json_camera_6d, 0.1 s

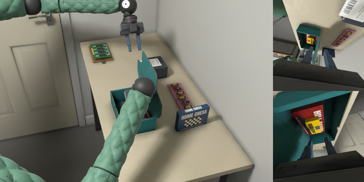R -10 35 1265, -17 21 96, -96 17 -21, 39. L -8 -206 1387, 16 98 8, 96 -17 22, 36. Base. Camera 944, 0 -78 -63
{"right": {"position": [-0.010, 0.035, 1.265], "rotation": [0.210, 0.962, -0.173, -0.962, 0.171, -0.213], "gripper": 0.039}, "left": {"position": [-0.008, -0.206, 1.387], "rotation": [-0.232, -0.046, 0.972, 0.960, -0.171, 0.221], "gripper": 0.036}, "base": [0.000, 0.000, 0.000]}

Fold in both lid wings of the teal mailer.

{"right": {"position": [-0.014, 0.032, 1.214], "rotation": [0.223, 0.942, -0.250, -0.962, 0.171, -0.213], "gripper": 0.034}, "left": {"position": [-0.008, -0.206, 1.387], "rotation": [-0.233, -0.048, 0.971, 0.960, -0.171, 0.222], "gripper": 0.036}, "base": [0.000, 0.000, 0.000]}
